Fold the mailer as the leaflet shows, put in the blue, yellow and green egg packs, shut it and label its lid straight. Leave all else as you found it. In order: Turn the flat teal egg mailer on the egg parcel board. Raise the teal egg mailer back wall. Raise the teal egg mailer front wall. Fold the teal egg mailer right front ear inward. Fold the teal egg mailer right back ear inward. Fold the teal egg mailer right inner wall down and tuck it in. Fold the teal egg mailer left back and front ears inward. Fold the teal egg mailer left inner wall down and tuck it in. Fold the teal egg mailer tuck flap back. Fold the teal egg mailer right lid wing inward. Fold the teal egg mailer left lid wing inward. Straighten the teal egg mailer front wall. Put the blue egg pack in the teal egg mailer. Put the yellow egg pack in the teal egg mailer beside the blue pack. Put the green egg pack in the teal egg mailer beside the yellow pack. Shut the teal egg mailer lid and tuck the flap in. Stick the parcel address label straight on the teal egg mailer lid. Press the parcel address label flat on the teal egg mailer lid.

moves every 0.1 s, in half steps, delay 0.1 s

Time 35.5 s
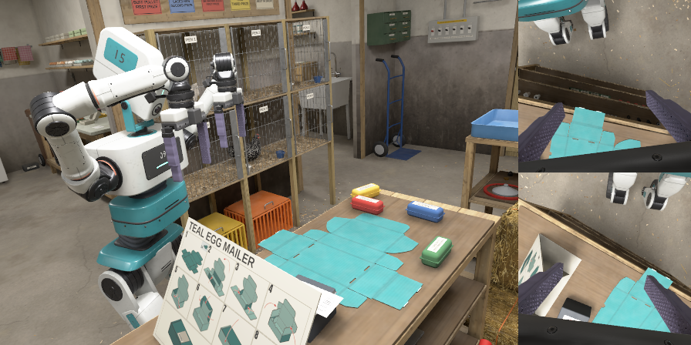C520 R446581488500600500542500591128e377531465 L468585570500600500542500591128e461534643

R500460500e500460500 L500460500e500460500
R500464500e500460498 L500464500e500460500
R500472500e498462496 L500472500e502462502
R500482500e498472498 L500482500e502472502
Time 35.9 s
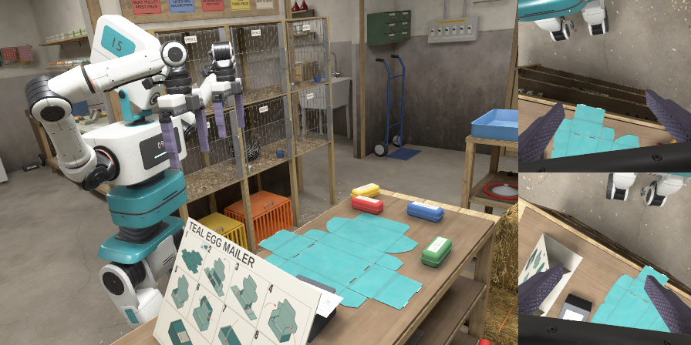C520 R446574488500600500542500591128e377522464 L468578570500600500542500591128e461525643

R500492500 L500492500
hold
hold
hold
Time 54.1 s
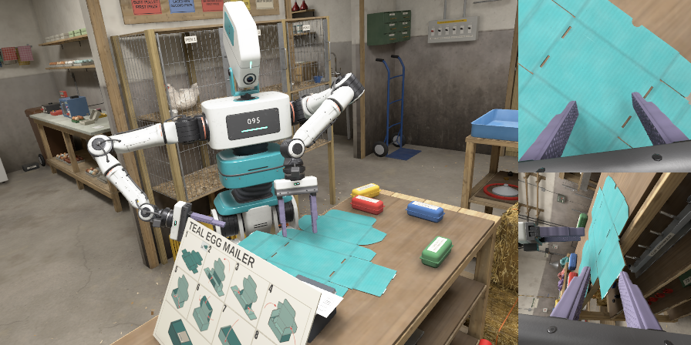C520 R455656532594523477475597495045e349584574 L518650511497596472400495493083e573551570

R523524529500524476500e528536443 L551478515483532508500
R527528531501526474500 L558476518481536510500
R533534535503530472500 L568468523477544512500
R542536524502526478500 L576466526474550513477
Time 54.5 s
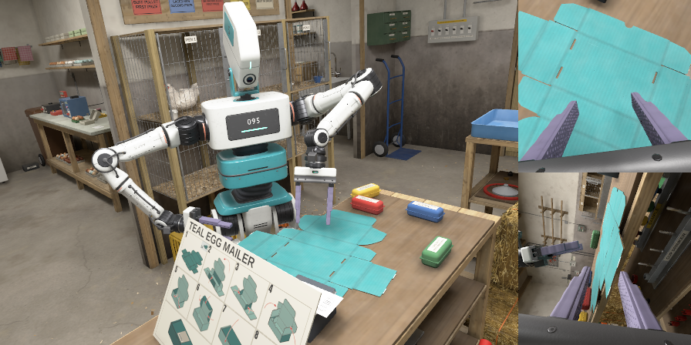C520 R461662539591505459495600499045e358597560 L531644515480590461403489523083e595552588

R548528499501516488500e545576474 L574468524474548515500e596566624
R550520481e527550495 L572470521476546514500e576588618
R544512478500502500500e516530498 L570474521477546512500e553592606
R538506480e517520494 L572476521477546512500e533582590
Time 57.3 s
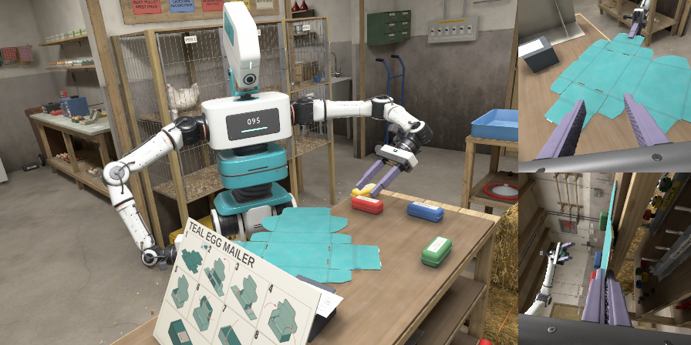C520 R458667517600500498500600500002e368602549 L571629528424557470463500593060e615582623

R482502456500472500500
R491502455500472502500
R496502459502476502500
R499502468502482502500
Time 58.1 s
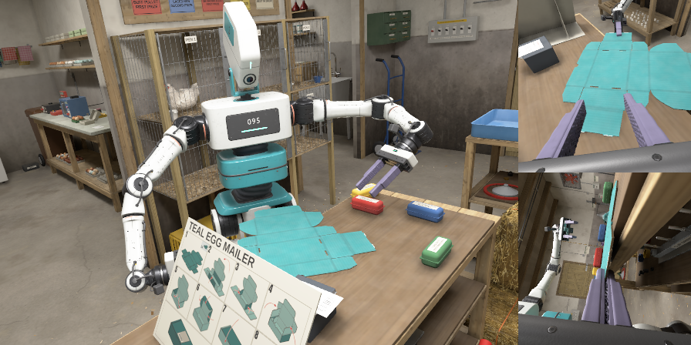C520 R455667506597500526500600500002e387611538 L571629528424557470463500593060e615582623

R500502500500502500538
hold
hold
hold
hold
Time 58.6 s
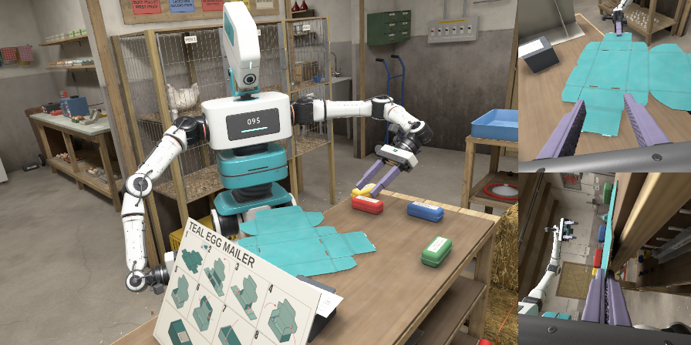C520 R455667506597499525501600499003e386611538 L571629528424557470463500593060e615582623

hold
R502500500500502500500
R509500511500510500500
R519500526500520500500
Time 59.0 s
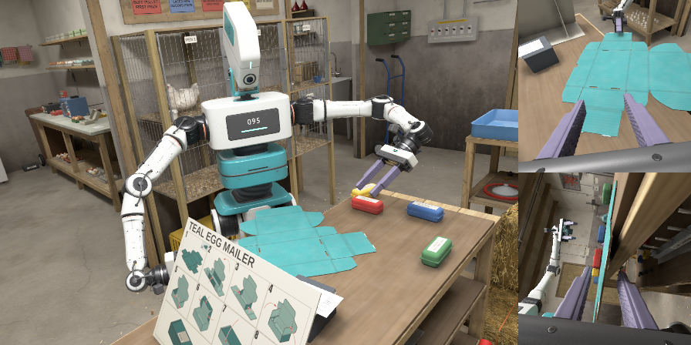C520 R455667506597500524500600500040e386610538 L571629528424557470463500593060e615582623

R530500541500530500500
R537498552500536500500e429470545
R542498557500538500500e441478544
R546500557500538500500
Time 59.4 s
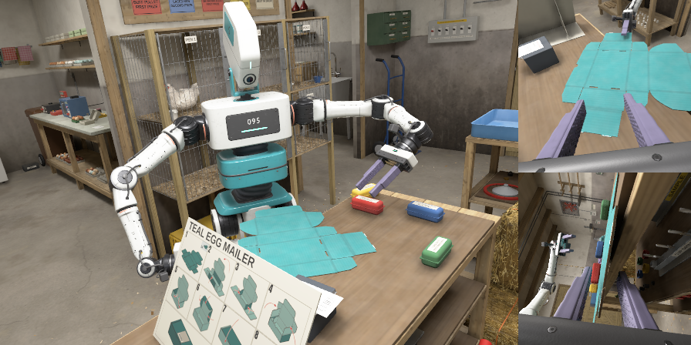C520 R461667514600499504501600500040e372604546 L571629528424557470463500593060e615582623

R548502557500536500500
R548498557500536500500
R550498557500534500500
R549500553500532500500
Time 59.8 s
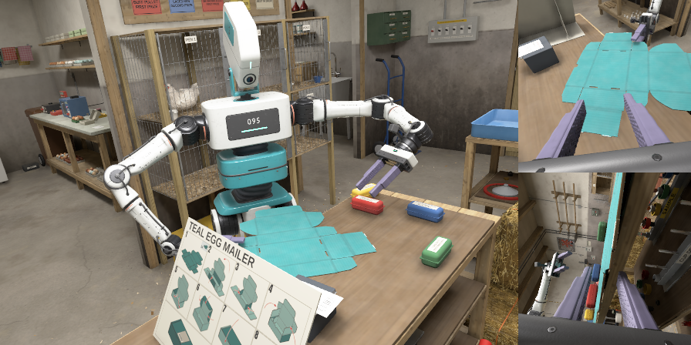C520 R473667528596500472500600500040e364608557 L571629528424557470463500593060e615582623

R548500539500526500500
R546502521500520502500e523544506
R544500502500512500500
R537500490500504500460
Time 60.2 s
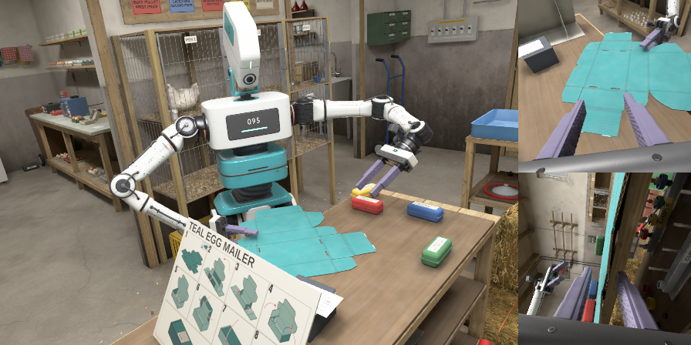C520 R484667535589500455500600500040e368618559 L571629528424557470463500593060e615582623

R523500490
hold
R500500498
hold
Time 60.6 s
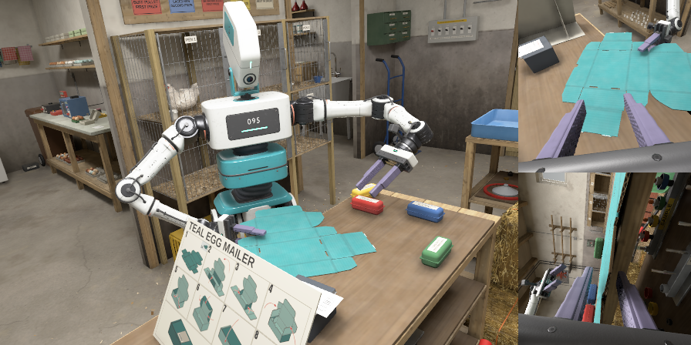C520 R488667533589500454500600500017e370619558 L571629528424557470463500593060e615582623

hold
hold
hold
R500480500 L502500498507496507500
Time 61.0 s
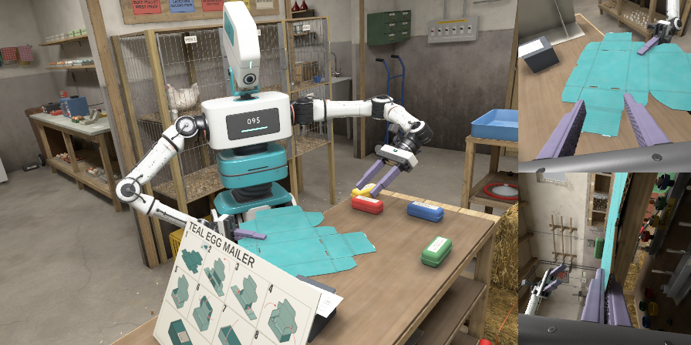C520 R488667533589500454500600500002e370619558 L571629528424557470463500593060e615582623

R498456500500498500500 L503502494517492514500
R499434494498492500500 L503502492526488523500
R498424484498486498500 L503502492531484529500
R496432476498476496500 L505504490535482532500
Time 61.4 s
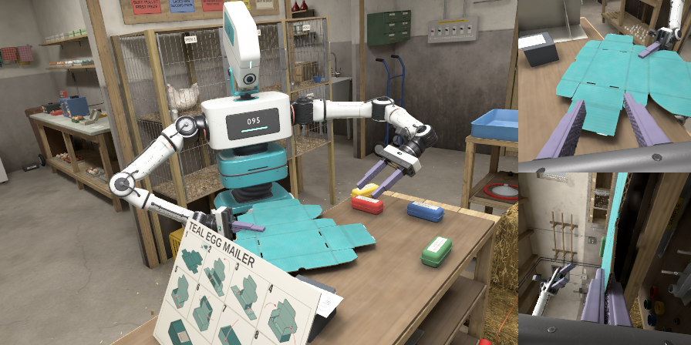C520 R488656532591501458499600500002e366614558 L572629527419551472458482589060e614583619

R493446471496468496500 L505504488537482534500
R491456467496466498500 L503502488537482536500
R492458465498466500500e505446468 L503502488537482536500
R491458467498466500500e512448465 L505502488537480534500
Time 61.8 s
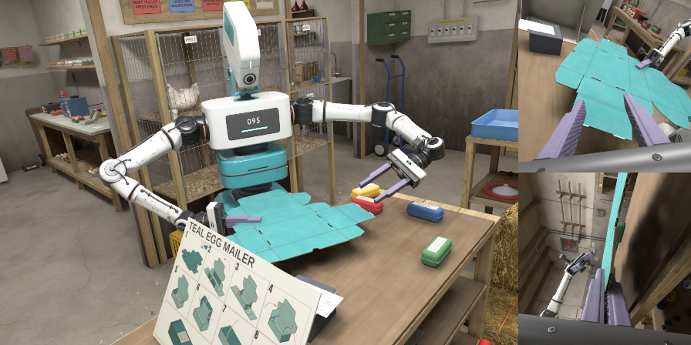C520 R486645525598498481501600498002e362601555 L573629524411536473456447573060e613587613

R491458467498466498500 L505502488537480534500
R491456467500466498500 L505502490537482536500
R493460469500468500500 L505502490537482536500
R495466473500474500500 L505502488537480534500
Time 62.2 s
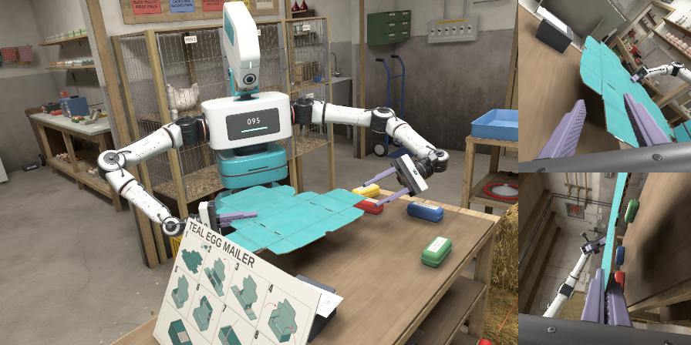C520 R484635517599499511502600497002e368590545 L574630522407519467468416543060e611593610

R496472481500480498500 L505502488537480534500
R497484490 L505502490537482534500
R500496496500498498500 L501504488535482534500
L486504480531482531500
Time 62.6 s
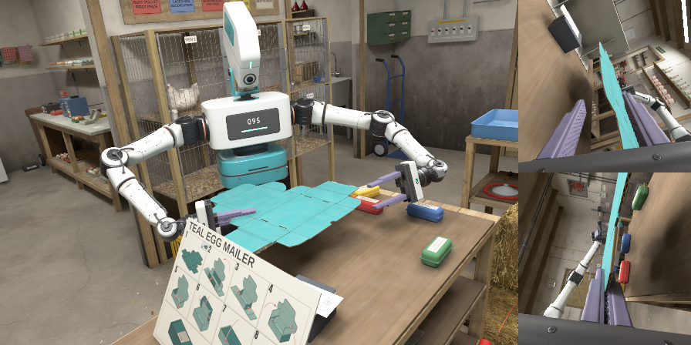C520 R483631515598498520502600497002e371588542 L575630519409507459484403517060e611595611

L467502470528486525500
L445500464516492516500
L430500459507496507500e494502481
L426500458e493500473
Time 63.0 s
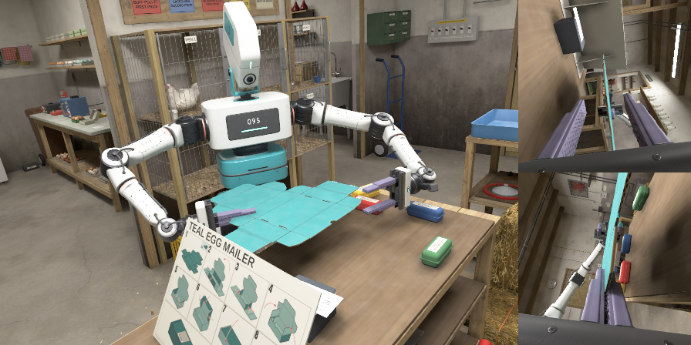C520 R483631515598498520503600497002e371588542 L564631512413500451500400499060e610598611

L430500459
L437500463
L447498470
L456500475
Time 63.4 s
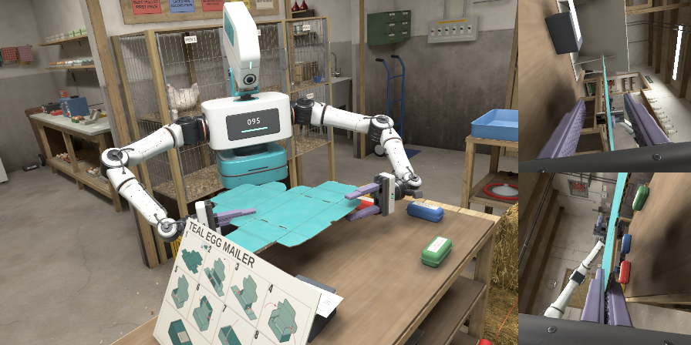C520 R483631515598498520503600497002e371588542 L550631504413500451500400499060e608599605

L466502480500500500460
L481502488500500500460
L494500497500500500460
hold
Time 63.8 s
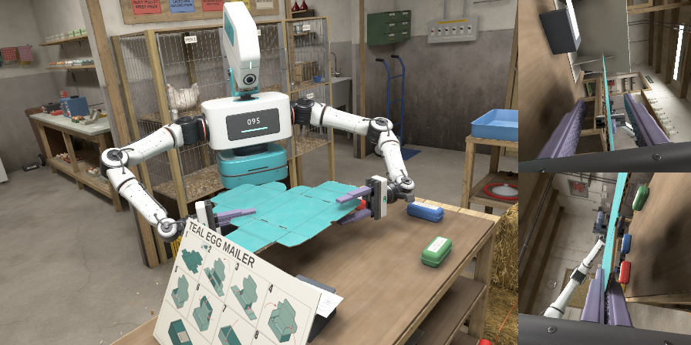C520 R483631515598498520503600497002e371588542 L545631501413500451500400499060e606600602

hold
L502500500500500500460
L500500500500500500478
hold
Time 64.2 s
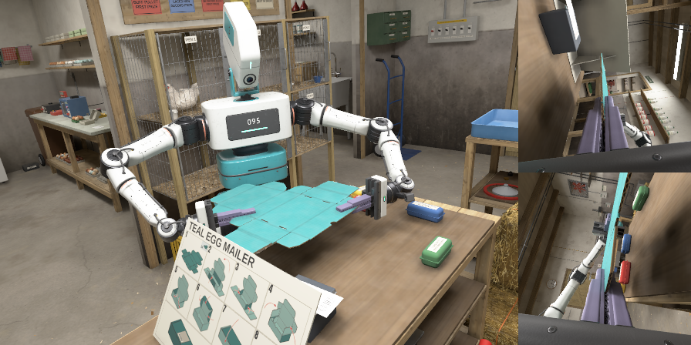C520 R483631515598498520503600497002e371588542 L545631501413500451500400499003e606600602

hold
hold
R500496502507502507500 L500498496495502493500
R502494504515504514500 L499494494487504489500
R501490506520506518500 L499492494484506484500
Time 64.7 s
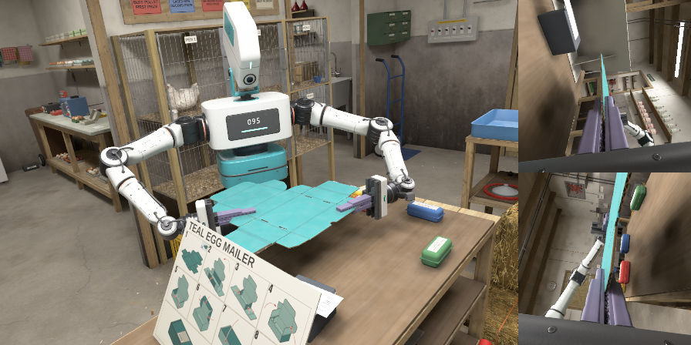C520 R483631515598500519499600501002e371588542 L545630501412501453497400502003e606600602

R501490508524508523500 L497490492480508482500
R503490508526510525500 L497488492476508477500
R505490509528510523500 L497490492474510477500
R505492507528510523500e484480514 L497490492472510477500
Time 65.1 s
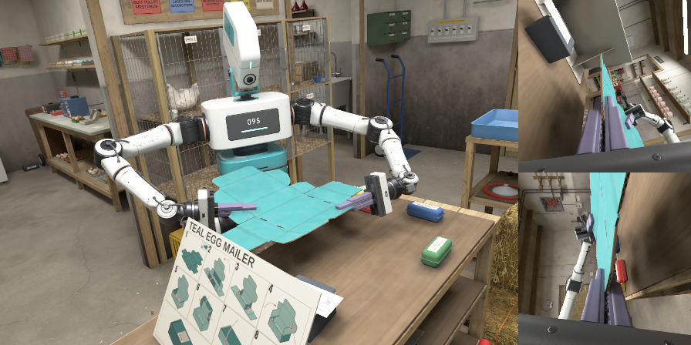C520 R484628517598513513484597519002e366581546 L544628499410507458484403519003e605598598

R506494505528510523500e489482513 L495490491472510477500
R508498505528510521500 L497494494472510477500
R510500505530510521500e500476500 L497500494472510477500
R510506503530510521500e504482496 L497506494470510479500
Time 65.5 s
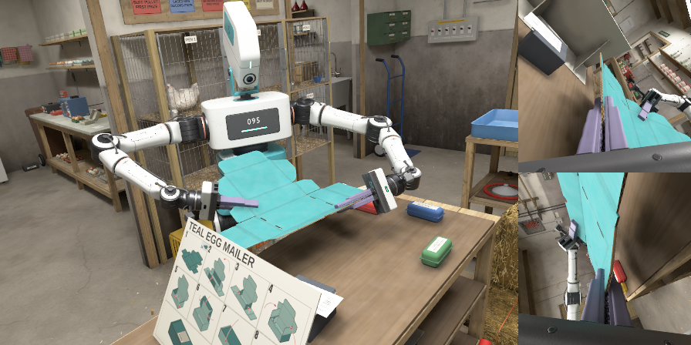C520 R486627518596526510472587540002e364577548 L543627497408513463472413540003e603596594

R510514505530510521500e511482491 L494512495470510479500
R510520503530510521500e515482487 L494518495472510479500e491498485
R510522503530510519500e518482484 L494520495472510481500e489496485
R510528503532510519500e524484478 L494528497470510481500
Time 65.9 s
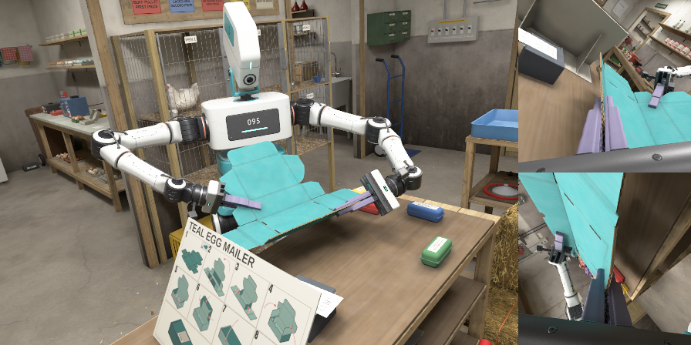C520 R488630519592537510465572560002e366573547 L542629496407518467464429560003e601596591

R512532503532510519500e527488477 L494532499470510481500
R512534501532510519500e527492477 L494532499470510483500
R510536501532510517500 L494534499470510483500
R510540501531510515500 L494538499468510483500
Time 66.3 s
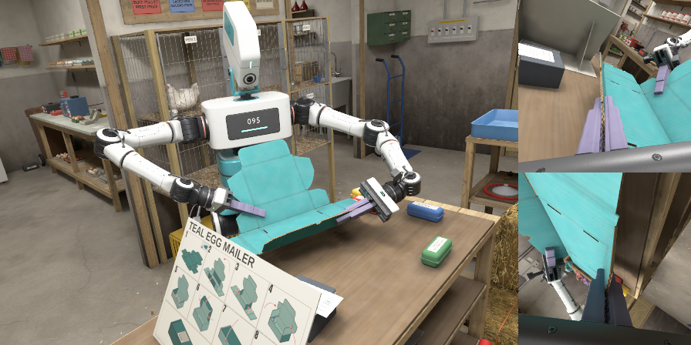C520 R490637519588547513462550578002e371571542 L541636496407522469462449577003e599598588

R512544501531510515500e535502473 L494544499468510483500
R512544499533510515500e533510475 L494546501467510485500
R510548501533510515500 L492546501469510485500
R508550501533510515500 L492548501469510487500
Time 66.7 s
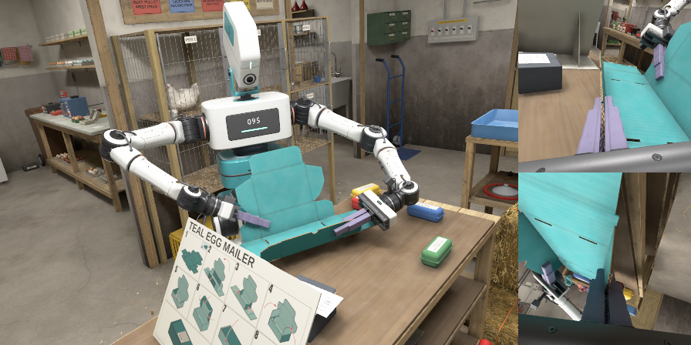C520 R492647519583552518464526590002e378572537 L540646496408525471464474590003e596603587

R508550501531510513500 L492550503469510487500
R508544501527508511500 L496546502473508489500
R506534499521506508500e519526488 L496534502479506492500
R502518500512504505500e504522496 L496518500488502495500
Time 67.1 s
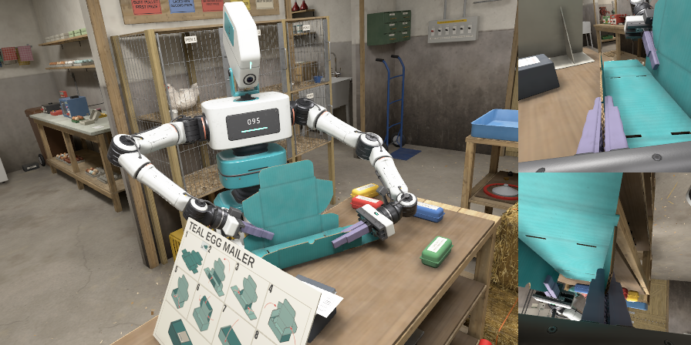C520 R494657519581554524469503595002e385576532 L538656497407525472470495595003e591609585

Re500506500
L498502500498500498500
hold
hold
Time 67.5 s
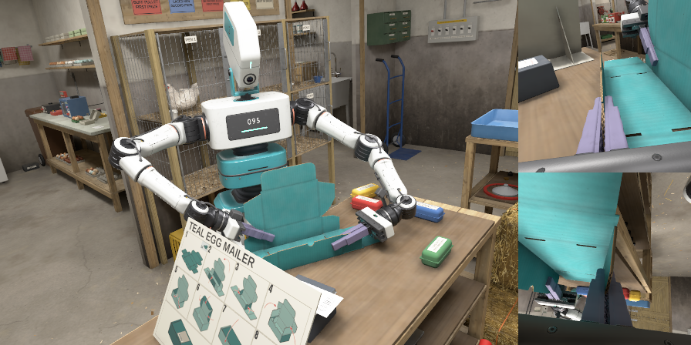C520 R494658519581554525470500596002e386578531 L538657497408526471470500596003e590610584

L500502500500500498517
hold
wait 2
L498500500
hold
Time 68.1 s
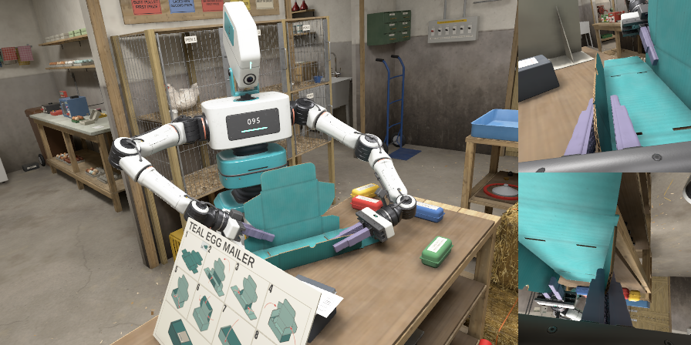C520 R494658519580554525470500595002e386578531 L538657497408526471470500595020e590610584

L498498502502500500520
L493488511502500496500
L488478519503500492500
L485472529503500490500
